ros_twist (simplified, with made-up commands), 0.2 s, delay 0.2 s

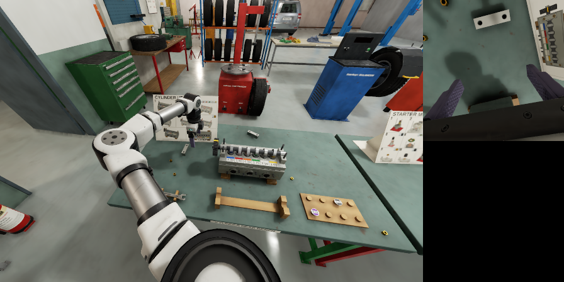R 807 178 947, 1 0 -100, 100 -7 1, 102. Base. Camera 251 12 1477, 71 10 -69, 14 -99 0

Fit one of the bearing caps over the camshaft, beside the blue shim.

twist: {linear: {x: 0.035, y: 0.148, z: -0.136}, angular: {x: 0.00, y: 0.00, z: -0.03}}
gripper: {position: 0.102}
cmd_vel: {linear: {x: 0.000, y: 0.000}, angular: {z: 0.00}}
